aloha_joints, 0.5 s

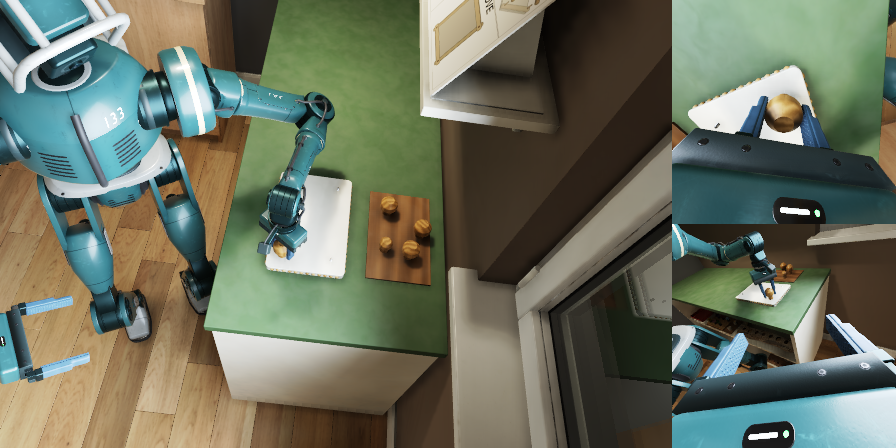R joints 29 34 -12 105 -71 86 -54, 425 -118 237, -7 95 -32, 100 8 2, 110. L joints -1 63 -10 129 63 -99 155, 311 330 54, 0 -1 -100, -90 -44 0, 44. Torso joints 372. Base. Camera 862 98 1165, -43 30 -85, 41 91 11
[-0.015, 1.098, -0.167, 2.249, 1.094, -1.727, 2.702, 0.40, 0.506, 0.591, -0.208, 1.832, -1.247, 1.501, -0.947, 1.00, 0.372, 0.000, 0.000, 0.000]

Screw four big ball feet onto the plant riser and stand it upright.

[0.001, 1.154, -0.220, 2.244, 1.116, -1.660, 2.320, 0.30, 0.508, 0.590, -0.209, 1.831, -1.248, 1.502, -0.947, 1.00, 0.372, 0.000, 0.000, 0.000]
